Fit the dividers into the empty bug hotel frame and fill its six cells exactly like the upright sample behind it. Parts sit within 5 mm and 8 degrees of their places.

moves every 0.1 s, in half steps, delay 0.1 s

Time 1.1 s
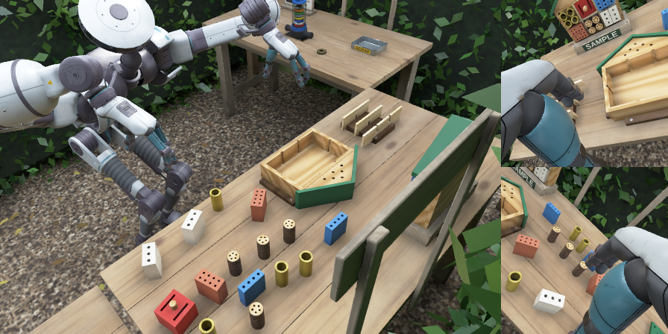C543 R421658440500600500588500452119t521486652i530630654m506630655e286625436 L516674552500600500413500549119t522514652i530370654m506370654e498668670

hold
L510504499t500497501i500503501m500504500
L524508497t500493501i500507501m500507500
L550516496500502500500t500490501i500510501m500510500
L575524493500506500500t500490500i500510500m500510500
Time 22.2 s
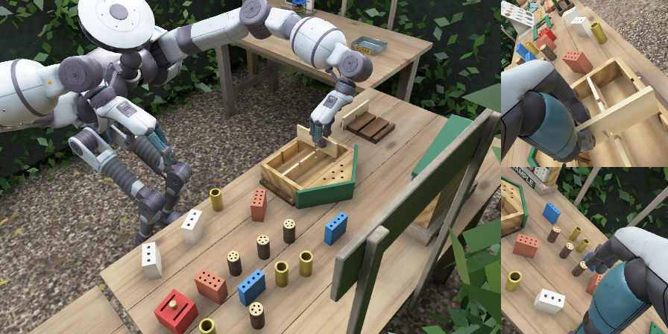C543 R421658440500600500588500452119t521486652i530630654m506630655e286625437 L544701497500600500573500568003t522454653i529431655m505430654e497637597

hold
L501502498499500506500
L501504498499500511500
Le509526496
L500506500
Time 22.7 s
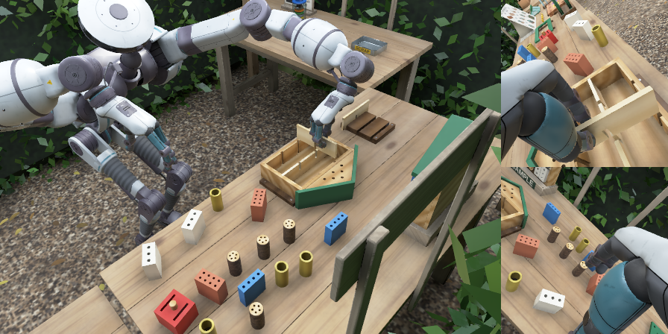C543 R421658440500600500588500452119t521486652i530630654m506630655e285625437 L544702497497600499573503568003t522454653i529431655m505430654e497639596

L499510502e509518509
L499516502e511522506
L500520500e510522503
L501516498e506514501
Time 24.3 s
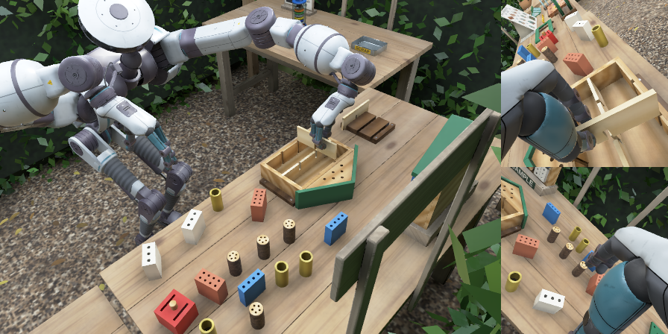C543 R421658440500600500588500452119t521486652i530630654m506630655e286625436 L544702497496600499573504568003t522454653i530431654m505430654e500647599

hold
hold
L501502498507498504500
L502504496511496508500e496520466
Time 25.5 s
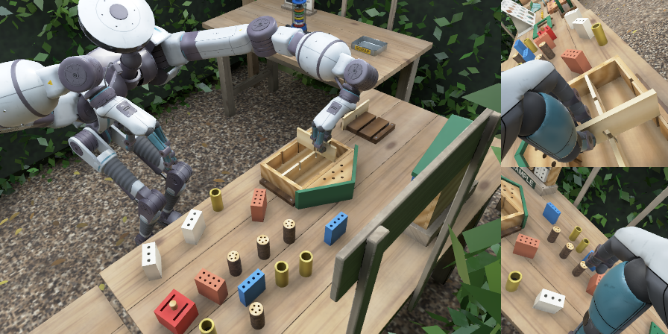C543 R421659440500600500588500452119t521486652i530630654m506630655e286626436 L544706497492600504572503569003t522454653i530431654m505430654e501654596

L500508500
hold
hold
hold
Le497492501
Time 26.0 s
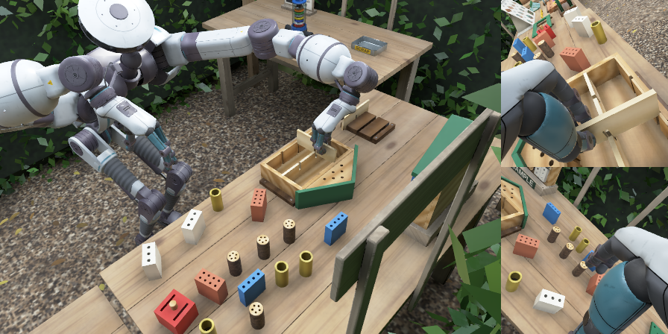C543 R421658440500600500588500452119t521486652i530630654m506630655e286626436 L544708497492600504572503569003t522454653i530431654m505430654e502656596

Le495480497
Le491470495
Le490464493
Le489466492
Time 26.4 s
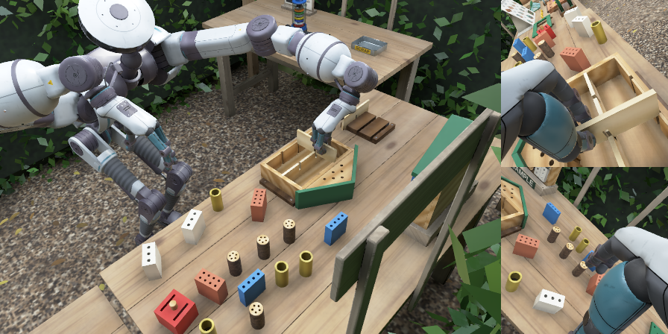C543 R421658440500600500588500452119t521486652i530630654m506630655e286626436 L544708497492600504572503569003t522454653i530431654m505430654e501653595

Le488462489
Re500500500 L500500500e483450481
Lm501505498e479446480
hold
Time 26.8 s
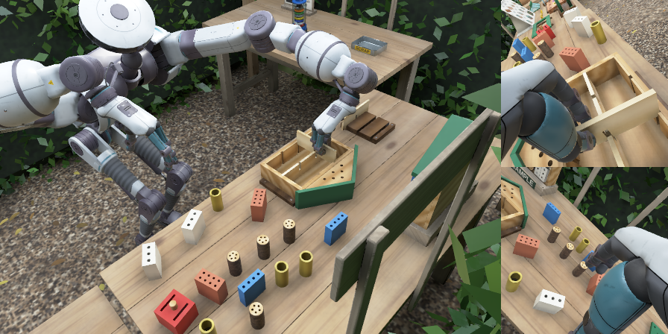C543 R421658440500600500588500452119t521486652i530630654m506630655e286626436 L544708497492600504572503569003t522454653i530431654m506430654e498645592

hold
hold
hold
hold
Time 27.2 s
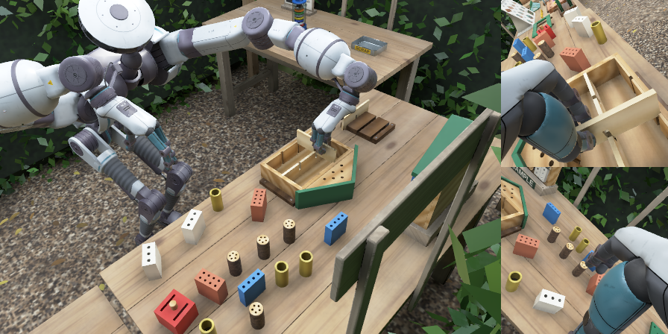C543 R421658440500600500588500452119t521486652i530630654m506630655e286626436 L544708497492600504572503570003t522454653i530432654m506430654e498645592

L500510500
L500522500
Re498500499 L502532501e511524513
L502532501498498499500e515530519
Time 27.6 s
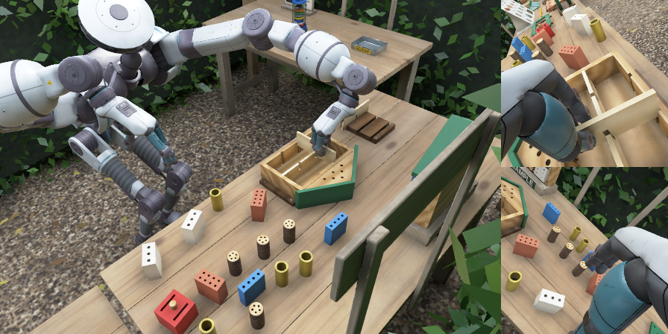C543 R421658440500600500588500452119t521486652i530630654m506630655e286626436 L544712497492600504572503570003t522454653i530432654m506430654e499648593

L500534500e512534520
L500532500e510536515
L500530500e508532511
L500526500497500501500e506522510
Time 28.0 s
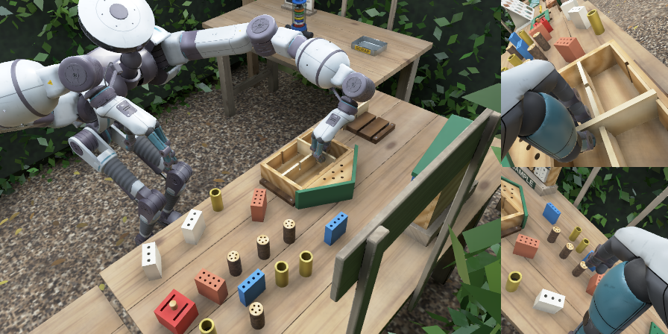C543 R421658440500600500588500452119t521486652i530630654m506630655e286626436 L544718497493600503571503570003t522454653i530432654m506430654e501653596

L498516499e504512505
L499506502500500500500e502506505
hold
hold
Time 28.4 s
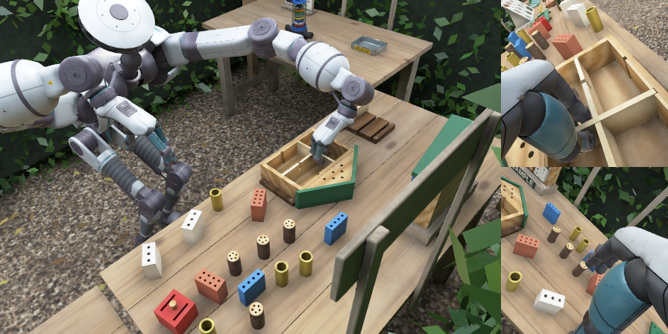C543 R421658440500600500588500452119t521486652i530630654m506630655e286626436 L544721497492600502571504570003t522454653i530432654m506430654e502656597

L502500501t501490497i499507497m500504498
Lt500497499i500502499m500501499
Lt500501500i501500500m500499500e502506501
Li501500500
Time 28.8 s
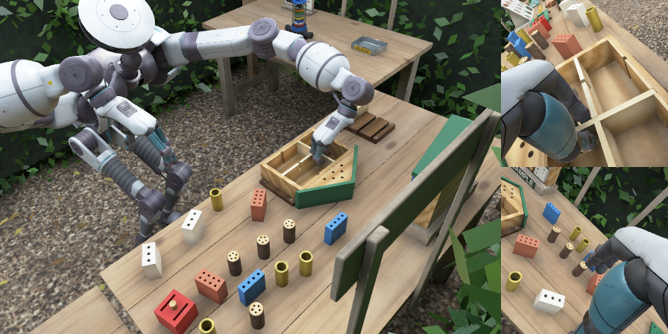C543 R421658440500600500588500452119t521486652i530630654m506630655e286626436 L544721497492600502571504570004t522455653i530431654m506430654e502656597

L500500500t500501500i500499500m500499500
L500496500m500499500e503510504
L500484500t500503500i499497500m500497500e504514505
L500468500t500501500i500498500m500498500e502506505
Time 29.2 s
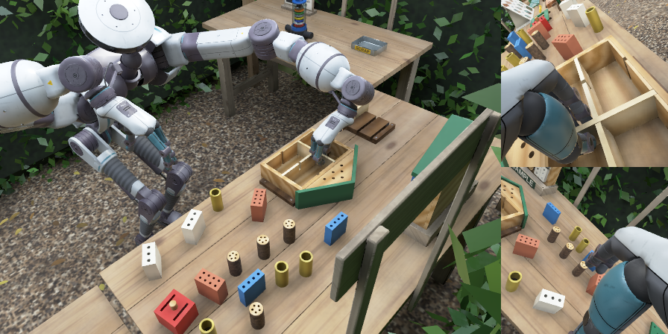C543 R421659440500600500588500452119t521486652i530630654m506630655e286626436 L544720497492600503571504570008t522457653i530429655m506428654e502658598

L502442501t500504500i500494500m500496500e501502503
L505426507500498500500t500504500i500494500m500495500e501500507
L517436527500490500500i500495500e504494530
L529456548500480500500e509490559
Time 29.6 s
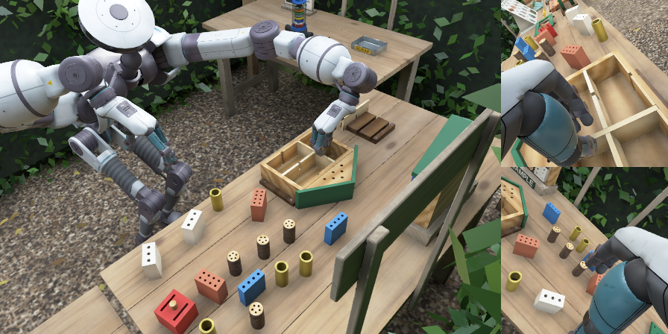C543 R421659440500600500588500452119t521486652i530630654m506630655e286626436 L545707498493600502570504571018t522461653i530423654m506423654e503659599

Re499498502 L538478560500470500500t500501500m500499500e511488581
L540494560500464500500e507490588
L539496558499462497500
L535504558499460497500
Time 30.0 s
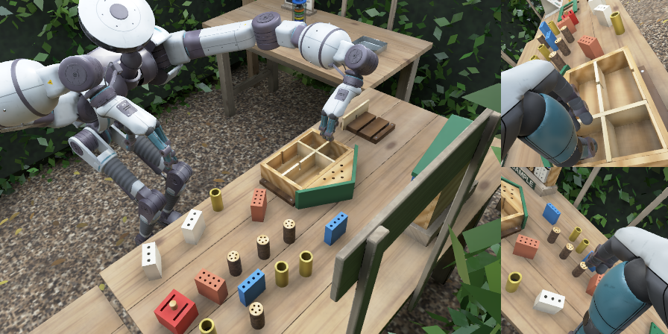C543 R421658440500600500588500452119t521486652i530630654m506630655e286625436 L553703510493600501552503585020t522462653i530422655m506422654e505656614

L536500556499460497500
L537498557499462497500e495486579
L536500559499462497500e493486576
L536502559499462497500e489488574
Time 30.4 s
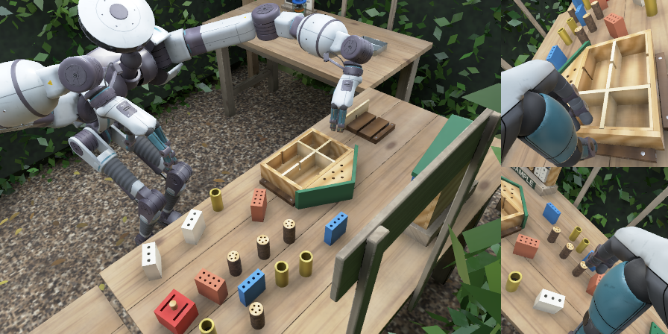C543 R421659440500600500588500452119t521486652i530630654m506630655e286626436 L561703522495600499526502597020t522462653i530422655m506421654e505654631

L536500559499462497500e489484567
L537500557501462498500
L537498557501460498500
L537502557501460498500
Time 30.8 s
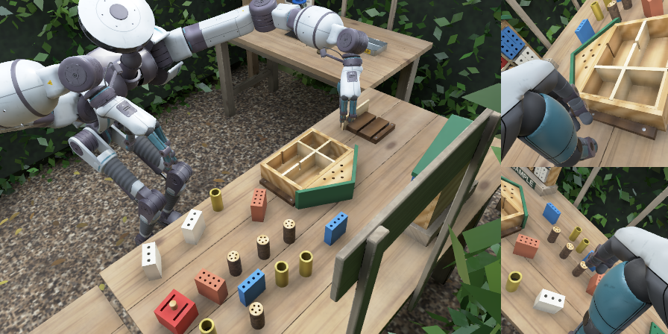C543 R421658440500600500588500452119t521486652i530630654m506630655e286626436 L569704534496600499497501600020t522462653i530422655m506421654e503651646

L536500559501462498500e485484549
L536502559501462498500e482478545
L537500557501462498500e482478541
L536502556502462496500
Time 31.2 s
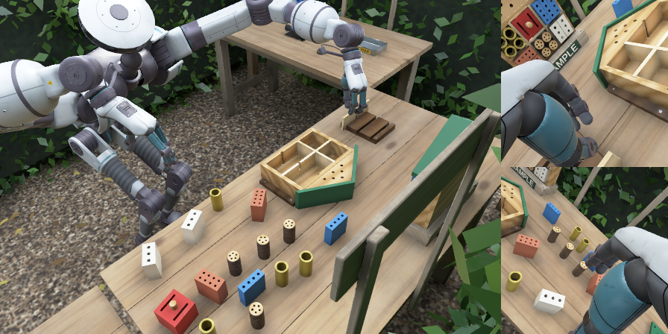C543 R421658440500600500588500452119t521486652i530630654m506630655e286626436 L578704548498600498465501594020t522462653i530422655m506421654e498647659

L536508556502462496500e486496538
L537512557501462498500e489510537
L539520558503464499500e493524533
L539524558503466499500
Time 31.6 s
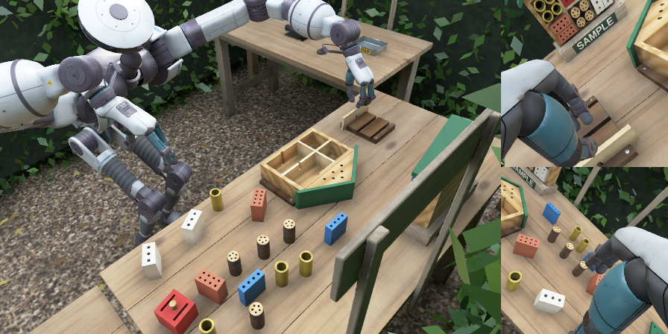C543 R421658440500600500588500452119t521486652i530630654m506630655e286626436 L585706558499600499443501582020t522462653i530422655m506421654e497647664

L531524549501478498500
L522518535501490498500
L511510517
hold
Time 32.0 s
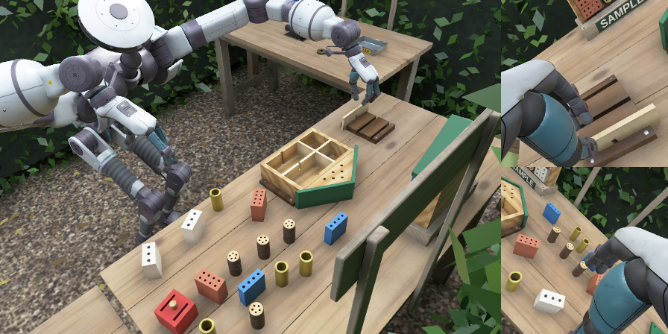C543 R421658440500600500588500452119t521486652i530630654m506630655e286625436 L592710567499600499432500573020t522462653i530422655m506421654e496651669

hold
hold
L502510501
L502522501
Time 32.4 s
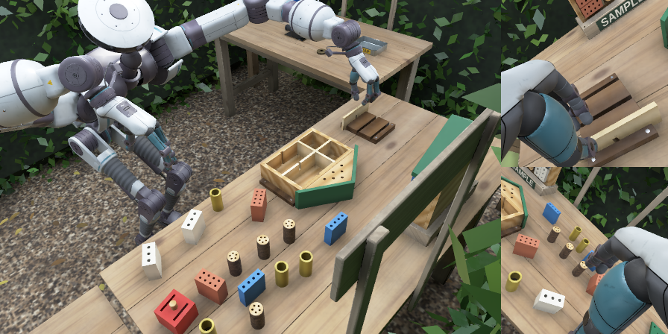C543 R421658440500600500588500452119t521486652i530630654m506630655e286625436 L592710568500600500432500573020t522462653i530422655m506421654e496651669

L502536501
L500542500
L500540500e502512501
L500530500t500499500i500501500m500501500e500504500
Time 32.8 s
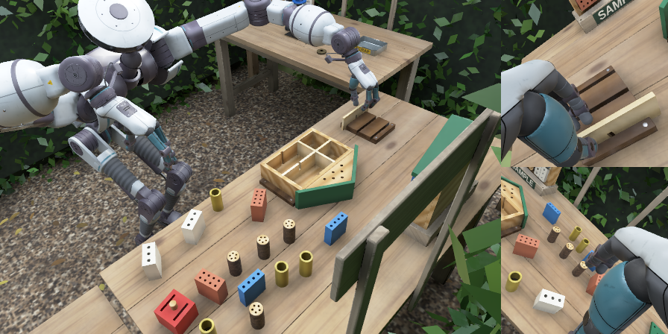C543 R421658440500600500588500452119t521486652i530630654m506630655e286625436 L592719568500600500432500573020t522462653i530422655m506421654e496655669

L500516500t500496500i500505500m500505500
hold
L500500500t500496500i500505500m500505500
L500502500t500496500i500505500m500505500
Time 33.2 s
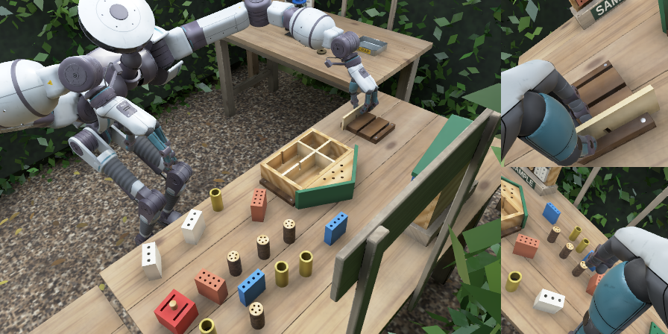C543 R421658440500600500588500452119t521486652i530630654m506630655e286626436 L592721568500600500432500573011t522458653i530427655m506426654e497655669

Li500505500m500505500
Lt499496500i500505500m500505500
Lt499500500i500502500m499500500
Lt500494498i500503498m500501499
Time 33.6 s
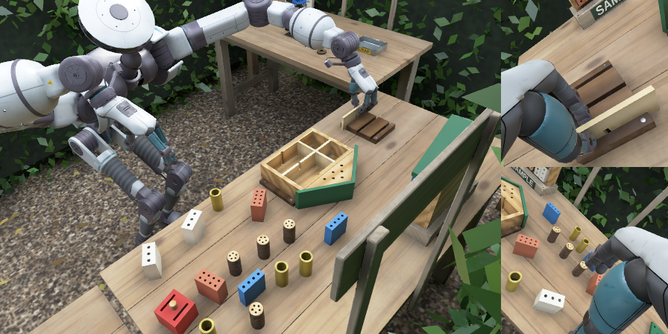C543 R421658440500600500588500452119t521486652i530630654m506630655e286626436 L592721568500600500432500573005t522457654i530431655m506431655e497655669

Lt501488496i499506497m500503498
L500498500t502485495i499509496m501505498
L500484500
L500462500i500510497
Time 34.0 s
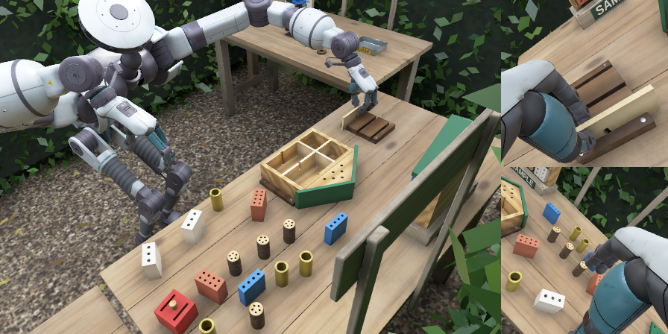C543 R421658440500600500588500452119t521486652i530630654m506630655e286626436 L592721568500600500432500573003t522455653i529431654m506431654e497655669

L500432500m500505498
L496412498e492464498
L491412488500502500500
L484426475500506500500
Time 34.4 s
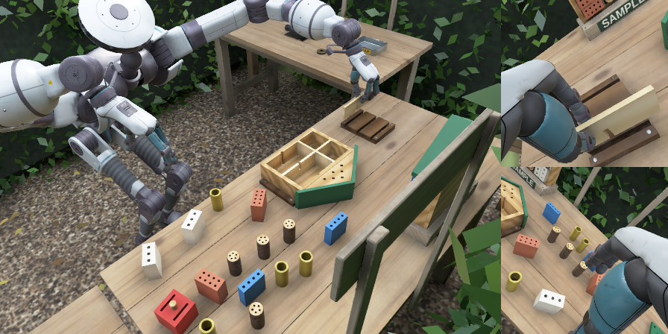C543 R421658440500600500588500452119t521486652i530630654m506630655e286625436 L592706567500600499432500573003t522455653i530431655m506431654e496651669

L468456455502518501500
L455478437502528501500e505492478
L450494429500536500500e510500474
L451498430500538500500e512506470
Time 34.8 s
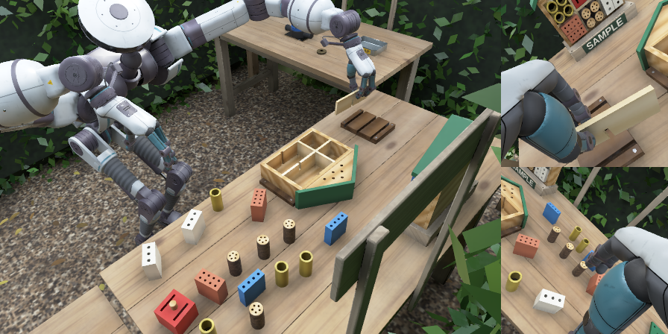C543 R421659440500600500588500452119t521486652i530630654m506630655e286625436 L584698557500600500444500583003t522455653i530431655m506431654e496647666

L452500433500538500500e514508466
L452500433499538502500e517512461
L452500433499540502500e516512458
L452502433499540502500e515512456
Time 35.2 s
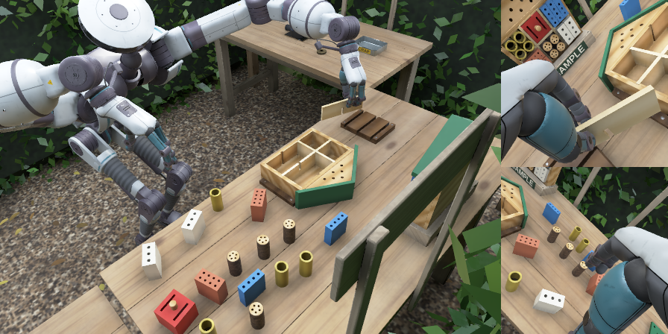C543 R421658440500600500588500452119t521486652i530630654m506630655e286625436 L573697543500600500470500595003t522455653i530431655m506431654e499648659

L452500433500538500500e514510453
L450500432500538500500e513510450
L451500430499538502500e515514444
L452500433499538502500e516512438
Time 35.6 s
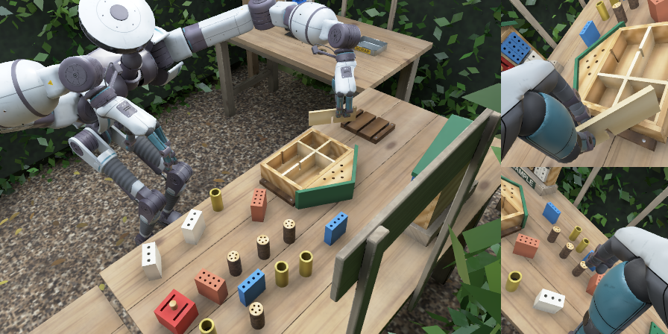C543 R421658440500600500588500452119t521486652i530630654m506630655e286626436 L563697528501600500499500600003t522455653i530431655m506431654e502650649

L452502433499538502500e512508436
L452502433500538500500
L450500432500538500500
L450500432502538501500
